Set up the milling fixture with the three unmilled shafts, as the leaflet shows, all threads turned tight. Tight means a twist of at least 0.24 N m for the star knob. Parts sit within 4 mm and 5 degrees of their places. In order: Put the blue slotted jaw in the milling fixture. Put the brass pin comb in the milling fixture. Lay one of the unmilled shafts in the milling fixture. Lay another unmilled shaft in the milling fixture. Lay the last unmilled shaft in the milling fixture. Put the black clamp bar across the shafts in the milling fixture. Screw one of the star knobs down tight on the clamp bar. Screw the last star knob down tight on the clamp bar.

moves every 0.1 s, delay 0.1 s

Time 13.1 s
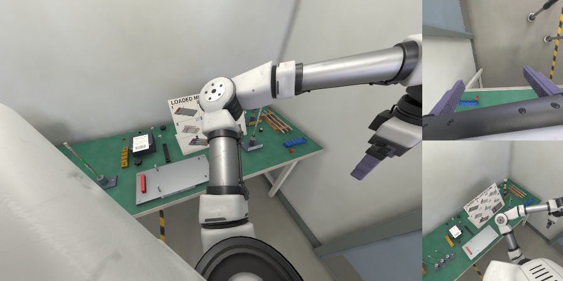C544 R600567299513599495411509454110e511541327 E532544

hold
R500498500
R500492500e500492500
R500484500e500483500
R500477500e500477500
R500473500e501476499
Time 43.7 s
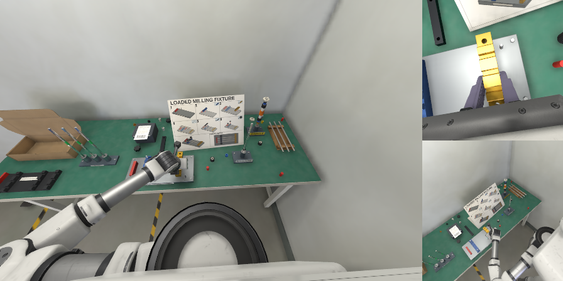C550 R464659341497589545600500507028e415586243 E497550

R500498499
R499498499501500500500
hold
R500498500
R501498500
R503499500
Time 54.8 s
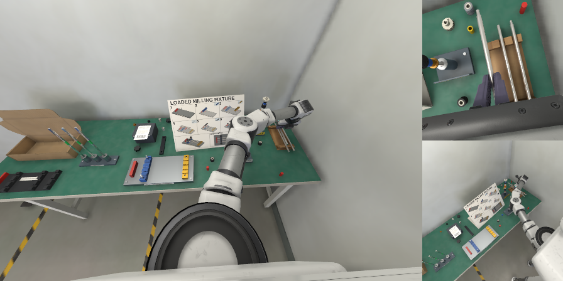C550 R605643402499591541600501500008e526582335 E497550

R477454484500511502500
R474456483500513502500
R472458481500514503500
R470460480501514503500e457482501
R469462480501514503500
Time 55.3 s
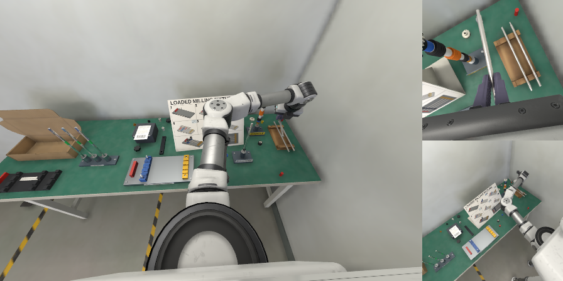C550 R593622393504591541598505479008e503570338 E497550

R467464480501514503500
R464466480501513503500
R462468480501513502500
R459472481501512502500
R456477482501512502500
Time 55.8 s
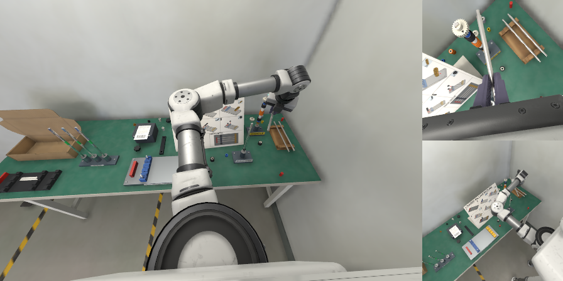C550 R574604383510590542589510456008e479561334 E497550

R453483483501511502500
R450490484501510501500
R449499486501511501500e449510474
R449506487501512502500e450516471
R450512488501512502500
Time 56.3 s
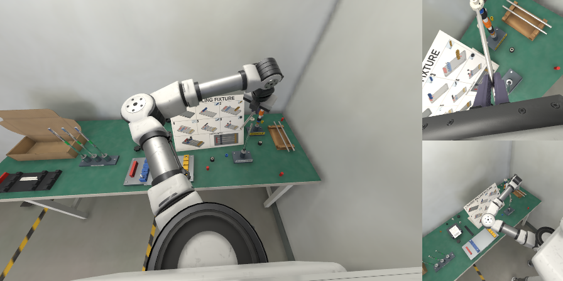C550 R548598374517589542578514439008e452564321 E497550

R451516489502513502500
R452519489502514501500
R453522489502514501500
R454523489502514502500
R454524489503515502500
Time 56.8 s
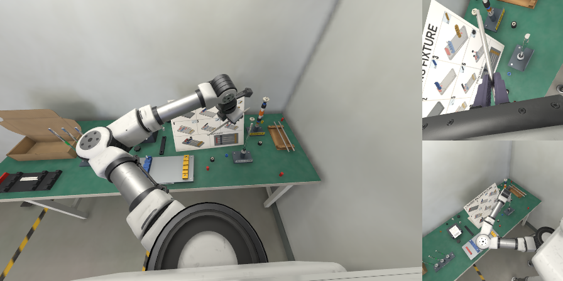C550 R522608368525588540560518422008e429577298 E497550

R454524489503514501500
R454525489502513501500
R454524489502512501500
R455525489502512501500
R454525489502511501500e492524456
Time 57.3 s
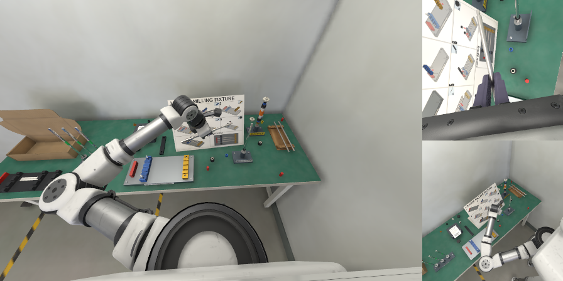C550 R496623361534587536536524410008e418590272 E497550

R454524489502510501500
R454524489502510501500
R454524490502510501500
R454525489501509500500
R454526489501508500500
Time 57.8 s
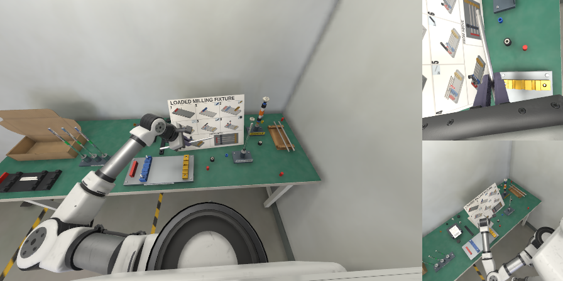C550 R473635356539586533521527406008e418600252 E497550

R457526490501508500500
R460525491502507501500
R468525492501505501500
R478525494501503501500
R488524497500502500500
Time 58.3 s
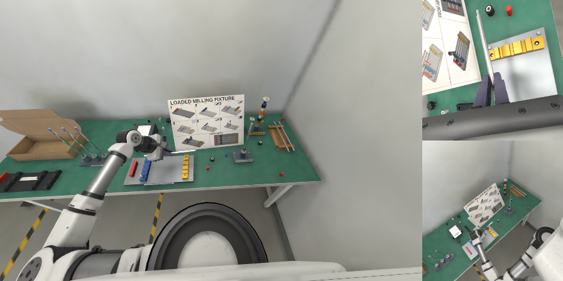C550 R452650350543585530509529405008e420606243 E497550

R495521499500501500500
R499514501
hold
hold
hold
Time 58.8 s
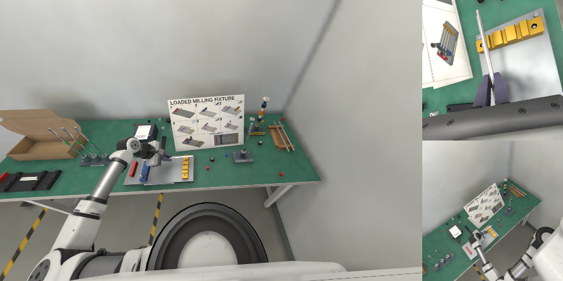C550 R451656350544585530508529405008e421608243 E497550

R500500500
R499500499
R491501499
R483503498
R479505498
R479506498
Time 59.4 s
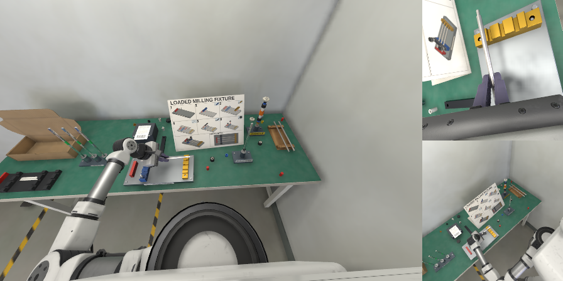C550 R445658350544585530508529405008e421608242 E497550

R483507499
R489507499
R495505499
hold
hold
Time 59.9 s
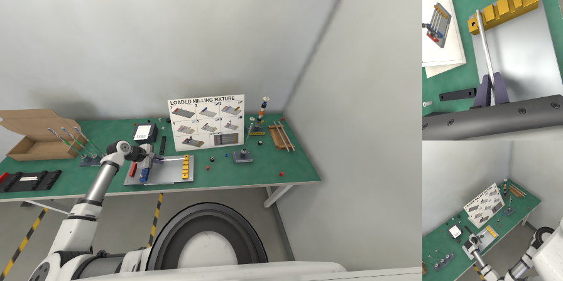C550 R440661349544585530508529405008e421609241 E497550

hold
R500501501
R500503501
R500504500
R500505500e503506499
R499504500
R497503500
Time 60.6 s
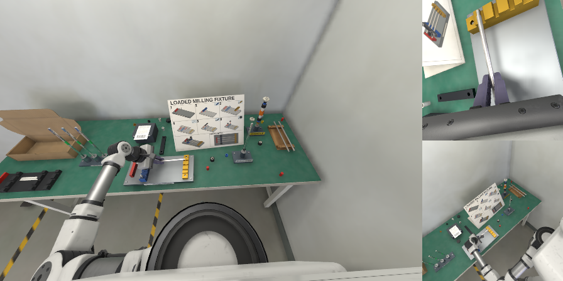C550 R440663349544585530508529405008e422611242 E497550

R497503499499500501500
R498504499499500503500
R499505500500500504500
R500506500500500503500
R500505500
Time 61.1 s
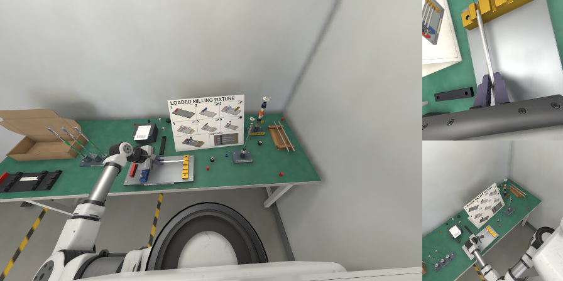C550 R439665349539587529507529405008e421610242 E497550

hold
hold
R500500500500500500500
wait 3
R500500500500500500510
R500500500500500500509
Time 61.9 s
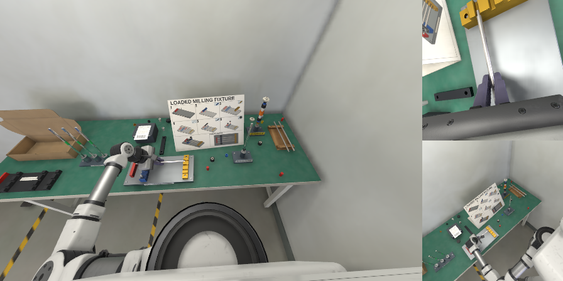C550 R439665349539587530506529405008e421610242 E497550

hold
hold
hold
hold
R499497500
R497489498
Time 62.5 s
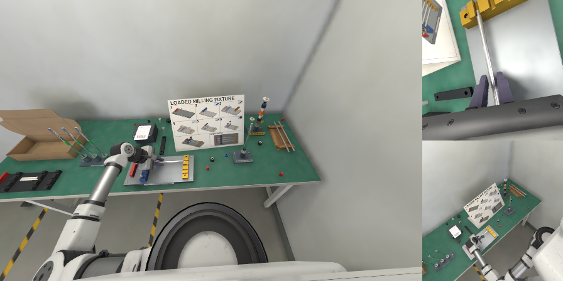C550 R439665349539587530507529405017e421610242 E497550

R496478496
R498465497
R507459502500498502500
R523463510499495505500
R537471516500492507500
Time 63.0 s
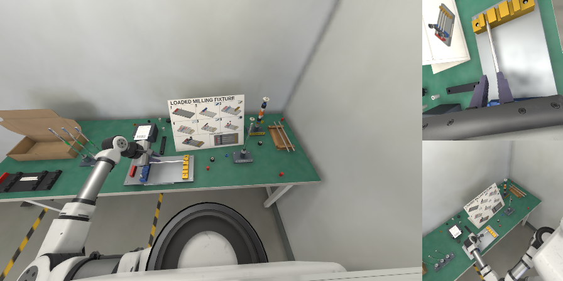C550 R442648350535589530509529405017e418601242 E497550

R543477518500491508500e495484522
R545480518500490507500
R545481519501489506500
R545482519501489505500
R546482519501488504500
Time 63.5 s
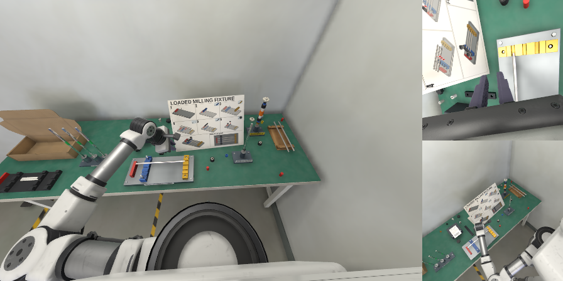C550 R463638359518592535521532407017e416592258 E497550

R546482519501487503500
R547482519501487502500e511489551
R547483519501486500500e515493551
R547484519501485498500
R547483519501484496500
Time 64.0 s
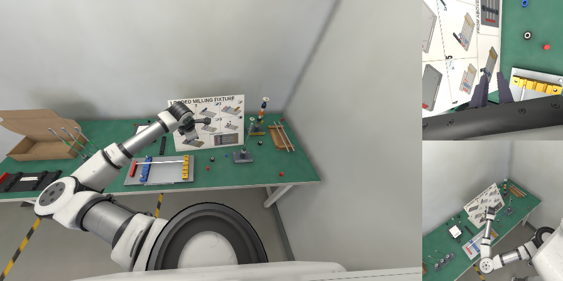C550 R491627370505592540544534417017e423586285 E497550

R547484518501483494500
R546484518501483493500
R544486517501483492500
R543487516501483491500
R543489516500484490500
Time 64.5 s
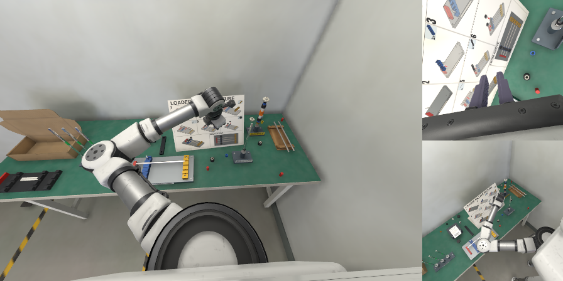C550 R512620379503591542569529434017e437583308 E497550

R544490516500485489500
R545492516500485489500e534506529
R548493516499486489500
R551496517499487489500
R552499517499489489500
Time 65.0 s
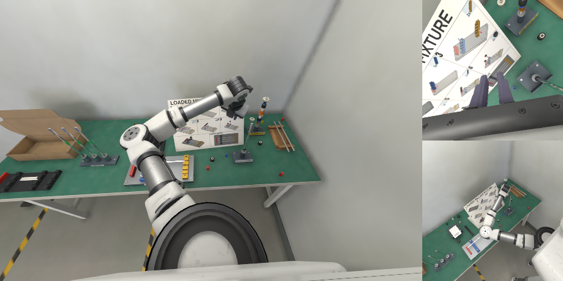C550 R537615388509590543589512456017e456584324 E497550

R552503516499490491500
R551506516499492492500
R551510515499493494500
R550513514499493495500
R550516514499493496500
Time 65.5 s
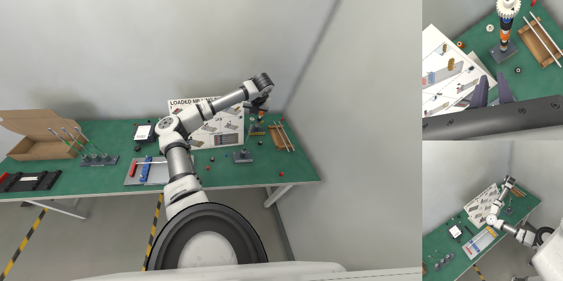C550 R565618396515589542596498471017e479586334 E497550

R549518514499492497500
R548519513499492497500
R547521512499492497500
R547523513499491498500
R546524513499491499500
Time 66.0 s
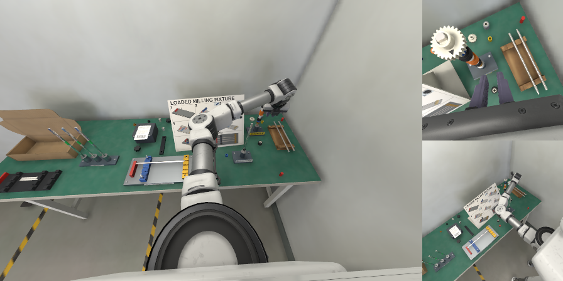C550 R591628404513590542599492487017e507587337 E497550

R544525512499491499500
R540525511499491499500
R534525509499493499500
R527524508500494499500
R518522506500496499500
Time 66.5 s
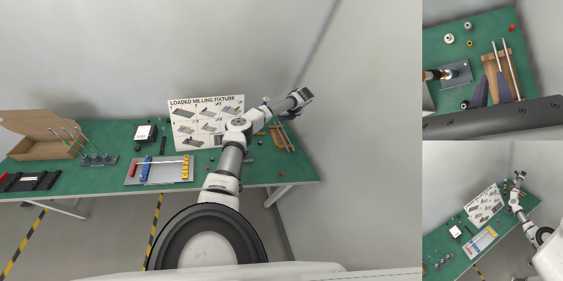C550 R612641409508591541599490503017e537588331 E497550

R511517504500498500500
R504509502501499500500
hold
hold
hold
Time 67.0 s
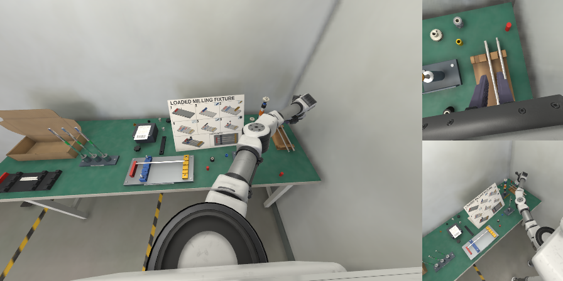C550 R616647410507591542599489506017e543589329 E497550

R500509491
R500520482499500500500
R500531480
R500536484
R501536494
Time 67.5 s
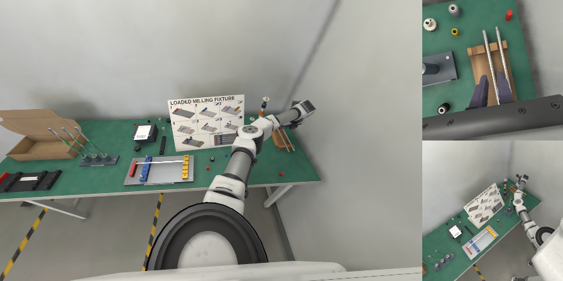C550 R617657404507591541599490506017e537596329 E497550

R501530503
R501522506
R501516506
R501508504
hold
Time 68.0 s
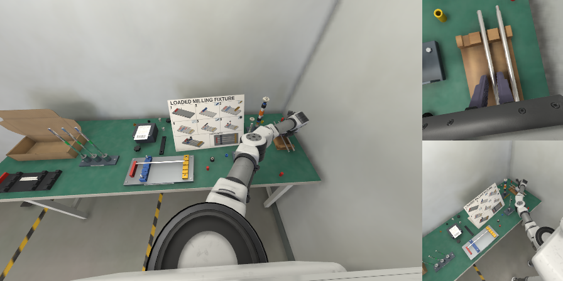C550 R617670405507591541599490506017e544600326 E497550

hold
hold
hold
R500500500500500500483
hold
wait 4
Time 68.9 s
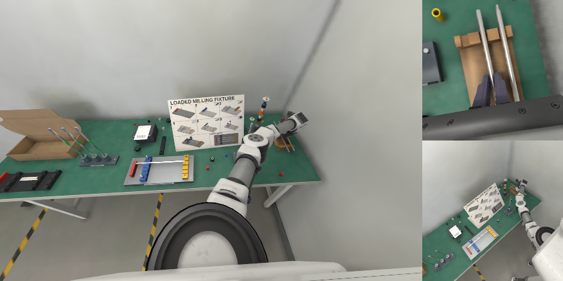C550 R617670405507591541599489506008e544600326 E497550

R500495500
R500484500
R500469501
R499457500
R497448498
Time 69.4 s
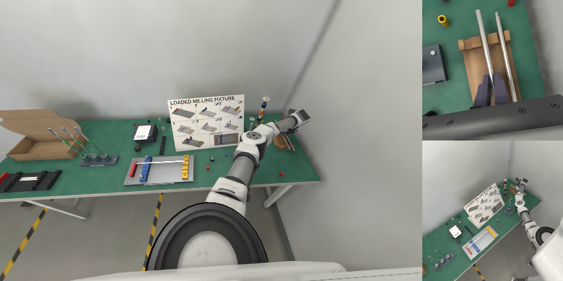C550 R617661405507591541599489506008e540595329 E497550

R492444494e478482513
R486443491
R481443489
R477445487
R474447484
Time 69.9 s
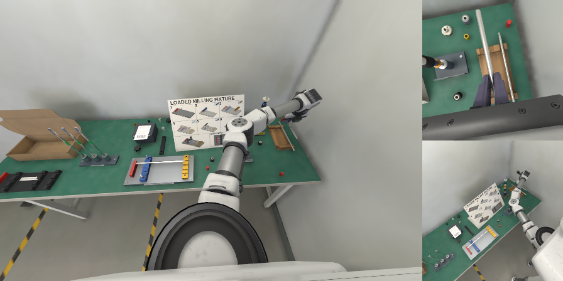C550 R610631401507591541599489506008e525585335 E497550

R471449483
R468452482
R464455481
R461458480
R457463480e460492501
